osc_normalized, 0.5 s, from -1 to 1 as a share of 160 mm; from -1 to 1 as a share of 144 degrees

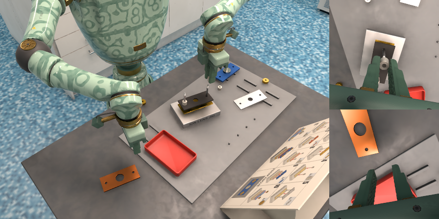R 573 -260 968, 1 1 -100, -99 16 -1, 28. L 518 65 1038, 1 1 -100, 99 -16 1, 15. Base. Camera 1038 -434 1668, -57 35 -74, 54 84 -2

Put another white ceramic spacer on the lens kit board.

[-0.194, 0.658, 0.260, 0.001, 0.001, 0.000, 0.50, -0.039, 0.511, -0.431, 0.001, 0.001, -0.002, 0.80, 0.000, 0.000, 0.000]
